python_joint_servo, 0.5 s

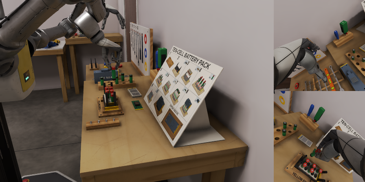R joints 120 52 -97 119 -102 64 -90, 511 -29 179, 1 1 -100, 99 14 1, 4, tips 16 36 134, 17 64 135, 7 49 68, -11 46 60. L joints 58 78 -13 123 82 -103 52, 560 368 326, 0 0 -100, -100 0 0, 104, tips 9 10 133, 25 -112 135, 6 -113 135, -11 -113 131. Torso joints 639. Base. Camera 419 -1038 448, 18 91 -36, 98 -21 -2
right.servo_j([2.090, 0.911, -1.691, 2.082, -1.778, 1.118, -1.571])
right.gripper.move(0.004)
right.move_thumb(0.016, 0.036, 0.134)
right.move_index(0.017, 0.064, 0.135)
right.move_middle(0.007, 0.049, 0.068)
right.move_ring(-0.011, 0.046, 0.060)
left.servo_j([1.005, 1.364, -0.226, 2.147, 1.426, -1.792, 0.899])
left.gripper.move(0.104)
left.move_thumb(0.009, 0.010, 0.133)
left.move_index(0.025, -0.112, 0.135)
left.move_middle(0.006, -0.113, 0.135)
left.move_ring(-0.011, -0.113, 0.131)
torso.move(0.639)
base.move(0.000, 0.000, 0.000)

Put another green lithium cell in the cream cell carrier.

right.servo_j([2.105, 1.114, -1.743, 2.295, -1.809, 1.187, -1.452])
right.gripper.move(0.000)
right.move_thumb(0.018, 0.052, 0.128)
right.move_index(0.020, 0.047, 0.129)
left.servo_j([1.006, 1.363, -0.228, 2.144, 1.424, -1.792, 0.896])
